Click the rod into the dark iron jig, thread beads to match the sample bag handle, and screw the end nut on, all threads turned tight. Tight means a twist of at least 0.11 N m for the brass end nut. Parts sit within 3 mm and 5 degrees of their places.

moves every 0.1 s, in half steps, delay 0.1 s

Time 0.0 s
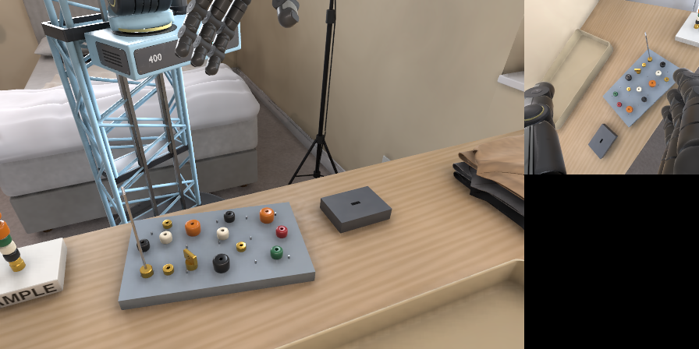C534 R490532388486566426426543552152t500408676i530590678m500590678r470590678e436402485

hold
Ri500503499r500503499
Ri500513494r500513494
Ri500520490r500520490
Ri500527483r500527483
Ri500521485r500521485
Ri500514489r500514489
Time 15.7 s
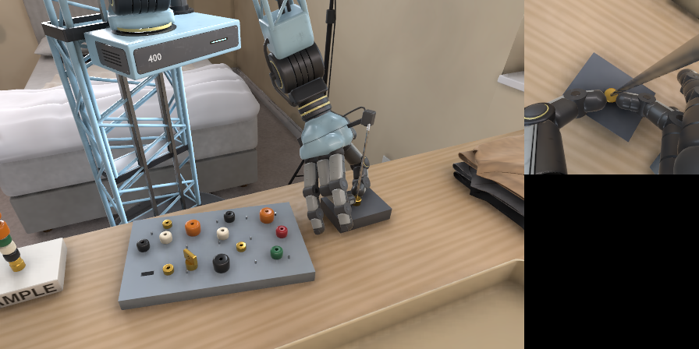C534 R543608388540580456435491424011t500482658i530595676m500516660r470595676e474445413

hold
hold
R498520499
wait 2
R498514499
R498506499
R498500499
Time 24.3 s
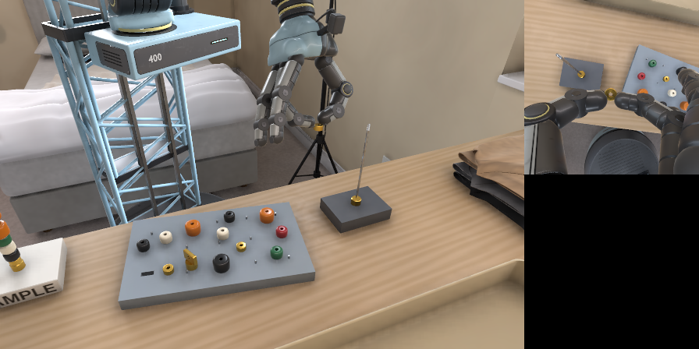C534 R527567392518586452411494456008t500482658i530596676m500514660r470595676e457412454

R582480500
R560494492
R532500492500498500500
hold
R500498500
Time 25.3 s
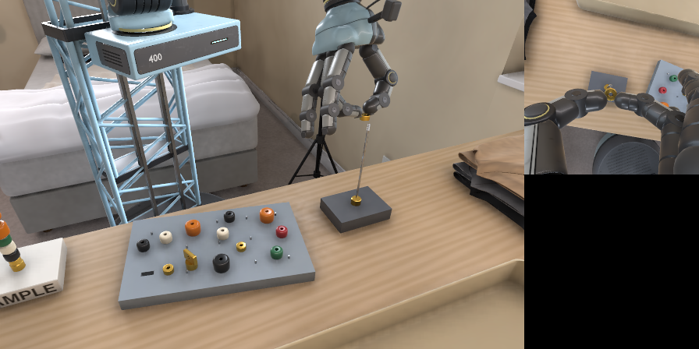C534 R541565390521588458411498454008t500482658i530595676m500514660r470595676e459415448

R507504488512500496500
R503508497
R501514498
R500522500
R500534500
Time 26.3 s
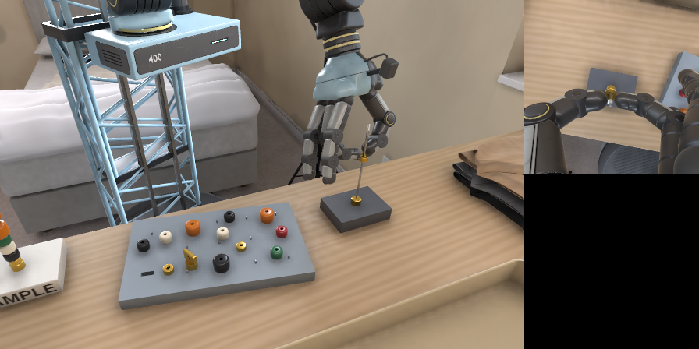C534 R542589388522590463412502453008t500482658i530595676m500514660r470595676e474427438

R499590502e535562437
R499572502e520552441
R499548502500500500500t500505498m500493497e511538457
R499526502t500502499m500497499
Rt500499500m500501500
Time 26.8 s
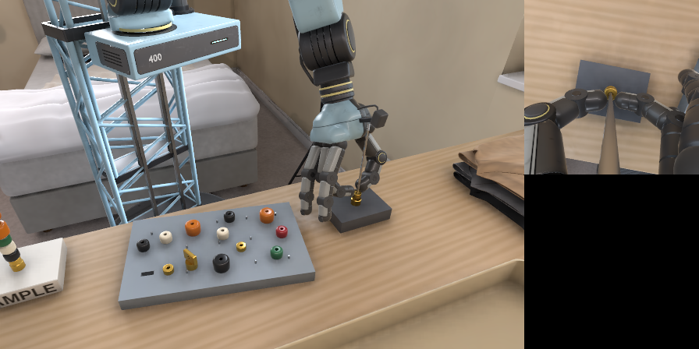C534 R542605388522590463411502454008t500482658i530595676m500514660r470595676e480438426

hold
R500506500t500498500
Rt500497500i500510495m500504500r500510495
Rt500495500i500519489m500506500r500519489
Ri500520488r500520488
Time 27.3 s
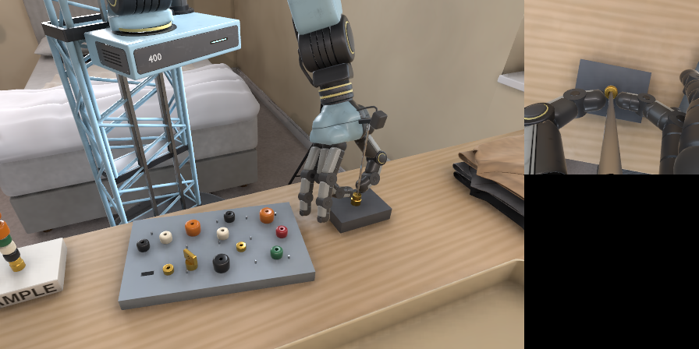C534 R542605389522590463411502454015t500479658i530604671m500518660r470604672e480438425

Ri500517488r500518488
R497504503i500511491r500511492
R488490519499498502500i500508494m500501500r500508494
R474476532497494501500
R446470525496486500500
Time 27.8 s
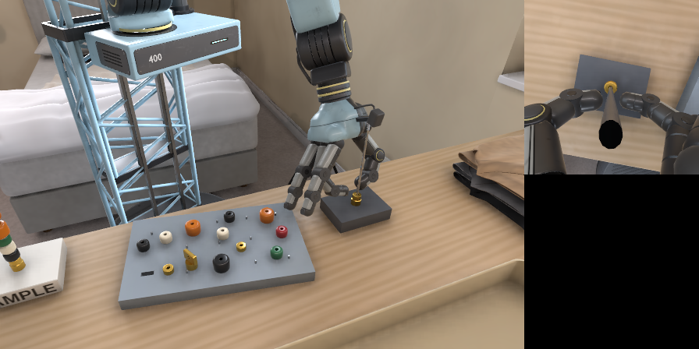C534 R540603392522590463412501452021t500477658i530625657m500521660r470624658e478436427

R418480505494478500500r500501499
R407492485496474500500
R410498478496476500500e426488476
R410500476495478502500i500501499e441488486
R409502475493476501500e441490486
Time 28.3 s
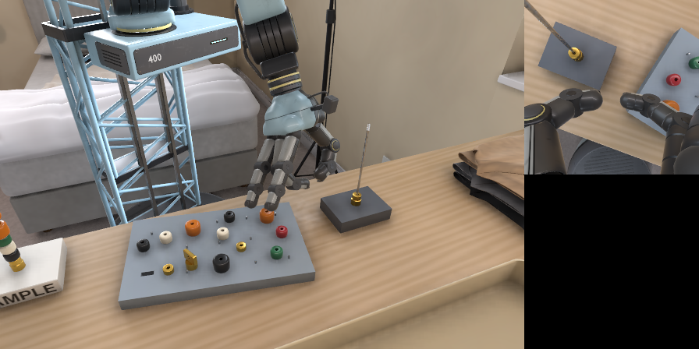C534 R517600389529588463424497435021t500476658i530624658m500521660r470625657e459431422

R408500472494476500500e435492484
R406502471496476500500e433494483
R409502473495478502500e434496486
R409502473495478502500e434498486
R410502476494478500500e437498489
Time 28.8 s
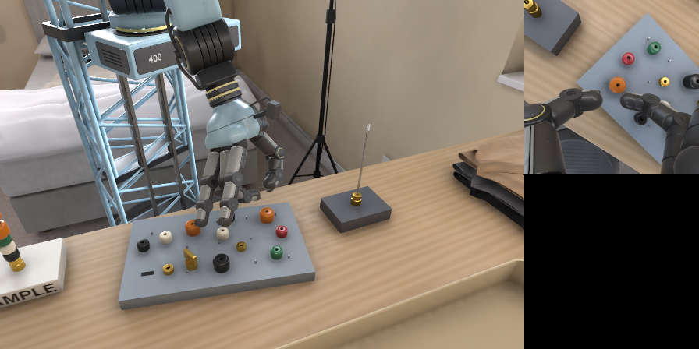C534 R493601382535587465440492420021t500476658i530623658m500521660r470625657e442429418

R426508480496480500500e449506483
R450522486497486501500
R474522489
R491512496
hold
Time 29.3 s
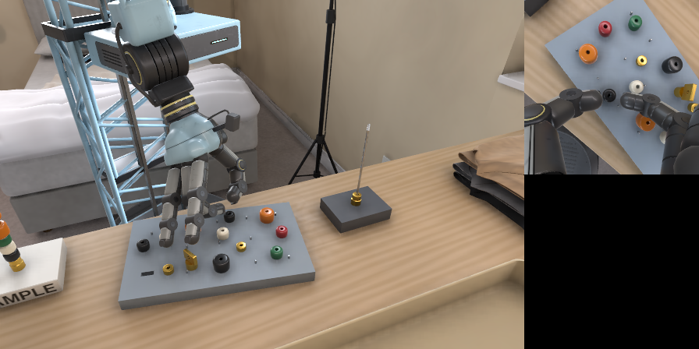C534 R481604378539586466449490415021t500476658i530623658m500521660r470625657e433432413

R501500503
hold
R500506500
R500516500
R500524500
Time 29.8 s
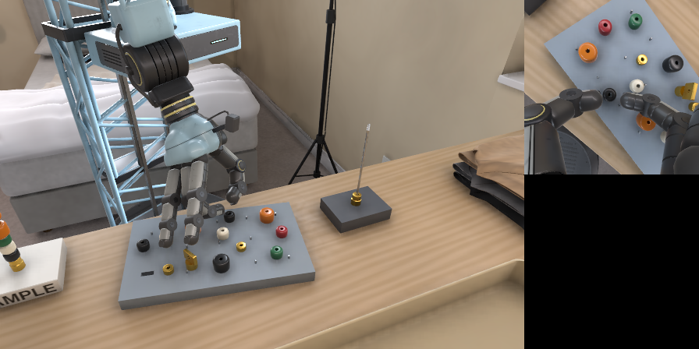C534 R481606378539586466449490415021t500476658i530623658m500521660r470625657e434433412

R500522500t500501500m500499500
R500514500t500504500m500496500
R499508502t500505500m500495500
Rt500505500m500495500
Rt500504500m500495500
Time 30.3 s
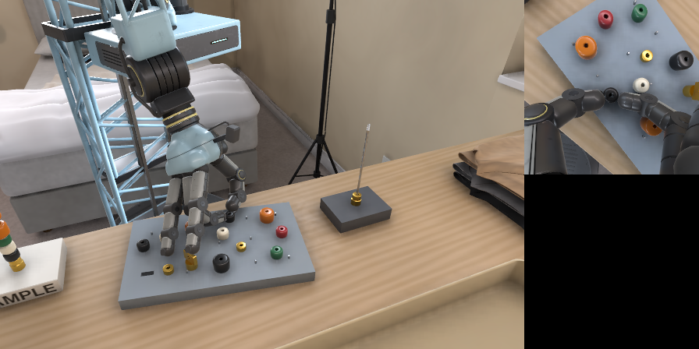C534 R481609378539586466449490415014t500480658i530623658m500517661r470625657e435436409

Rt500499499i500501499m500498499
Rt500501498i500499500m500495497r500497503
Rt500503497i500495504m500492495r500493506
R502488501t500504497i500492506r500493506
R502468501t500506497i500493505m500492496r500492506
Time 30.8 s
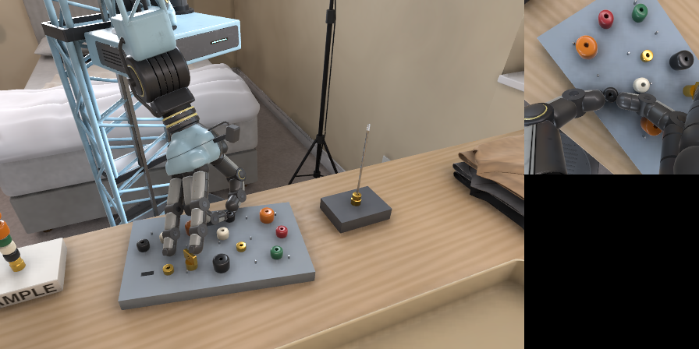C534 R481608378539586466449490415013t500479658i530615665m500516660r470619662e435436410

R512444503i500496503r500492506
R527428507500504500500i500499501r500492506
R551424513r500492505
R574430520500504500500i500501499r500492505
R584436522500504500500r500493504
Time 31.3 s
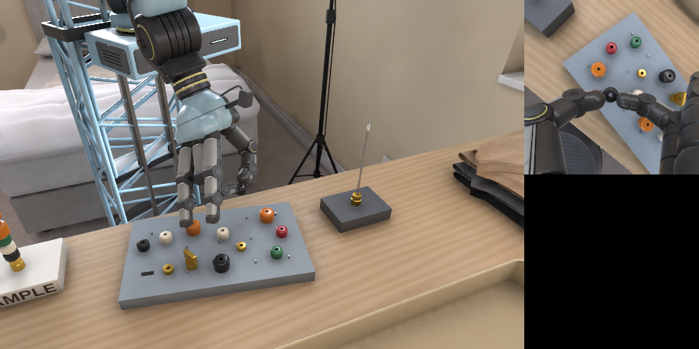C534 R491591381538586465446490416013t500479658i530608670m500516660r470607670e438422427

R588438524500506500500i500499500r500492504
R581440523i500497502
R571446521500504500500i500495503m500492497r500494503
R564452518i500495503r500494503
R558458516500502500500
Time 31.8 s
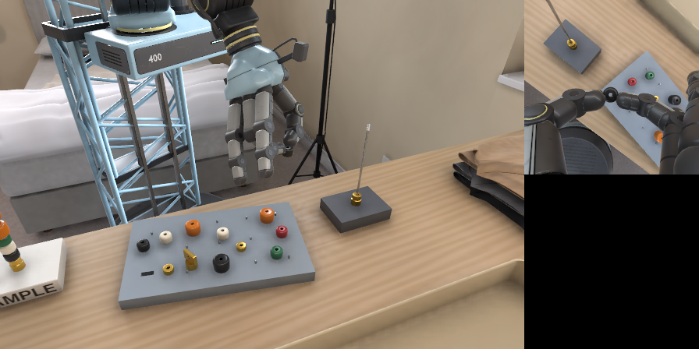C534 R512576387537586464443490419013t500480658i530604673m500516660r470597675e449413447

R551464513497502501500
R545468512499502502500i500498501m500492496
R546468510500502500500
R544472508500504500500
R543476507i500498501
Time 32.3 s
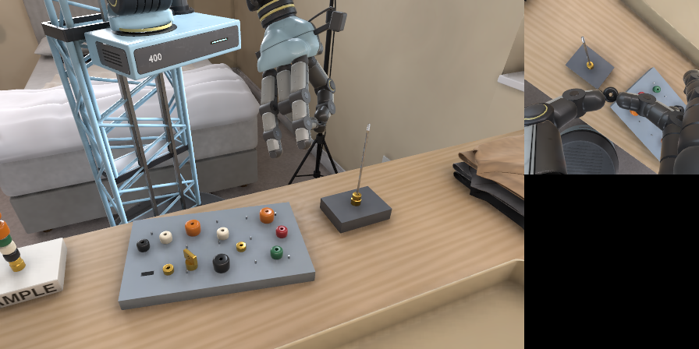C534 R524568390535586463441490420013t500480658i530601674m500516661r470595677e457411459

R547478507
R543478505498502499500
R548486500
R548496498
R534502497
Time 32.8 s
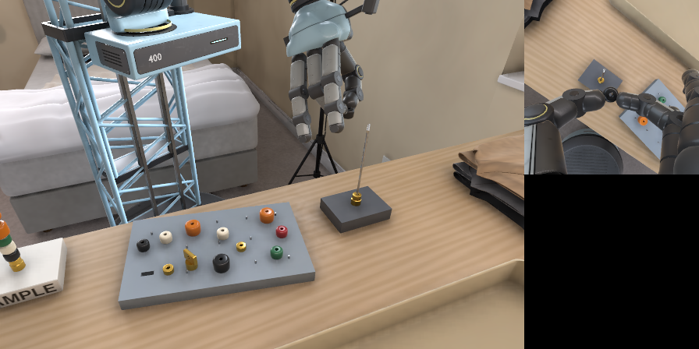C534 R537563391535586462440490421013t500480658i530600674m500516661r470595677e465411466

hold
R500498500
hold
R501500498
R511500489
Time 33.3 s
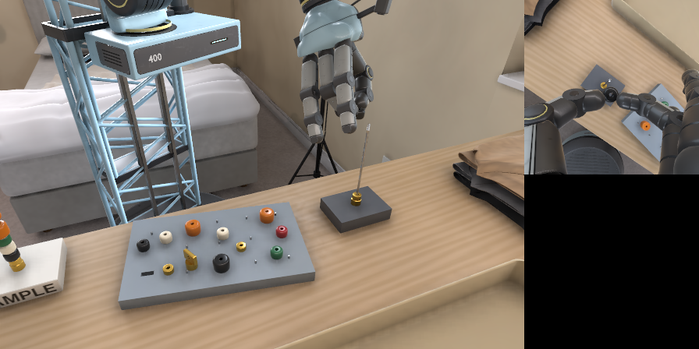C534 R538564391535586462440490421013t500480658i530600674m500516661r470595677e467412467

R523500481
R522504483
R515506489
R506508496
R503512499
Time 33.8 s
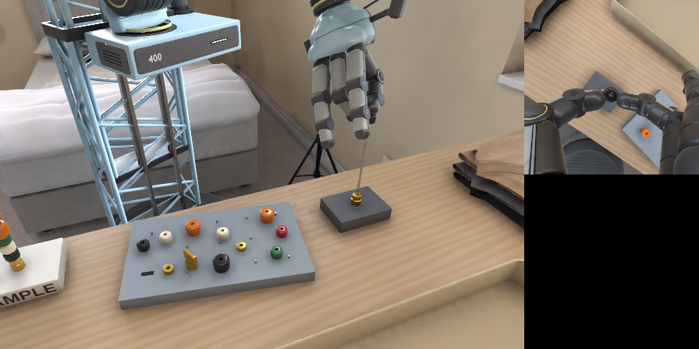C534 R542565388535586462440490421013t500480658i530600674m500516661r470595677e470414464

R500522500
R498534499
R498556499
R499574502
R499590502e536546430
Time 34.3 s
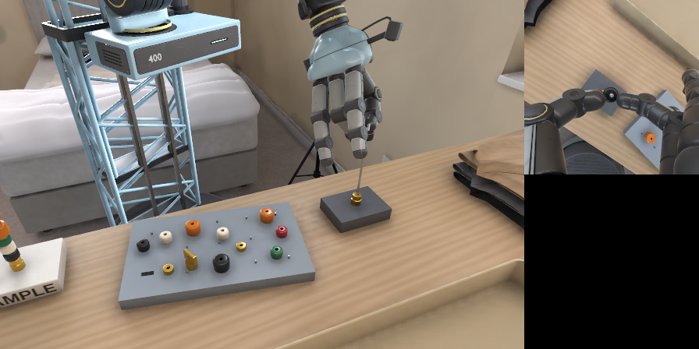C534 R543576388535586462440490421013t500480658i530600674m500516661r470595677e476419456

R499596502e538552425
R498592499e536556428
R499582502e533552436
R499562502
R500542500500500500500t500504498i500499500m500493497
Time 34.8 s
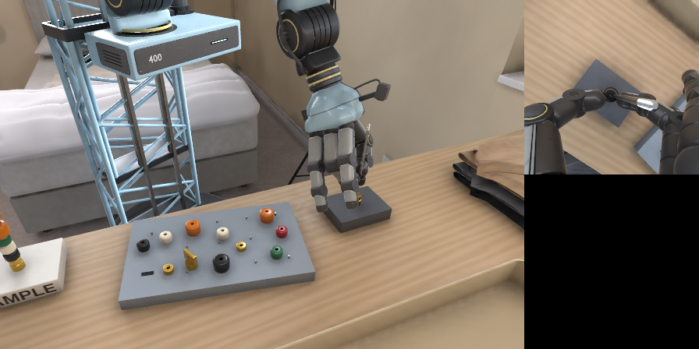C534 R542599388535586462440489421012t500480658i530600674m500515660r470595677e485432440

R500522500t500501499m500498499
R499510502t500499500i500501500m500501500
Rm500501500
Rt500498500m500502500
Rt500497500i500502498m500504500r500504498
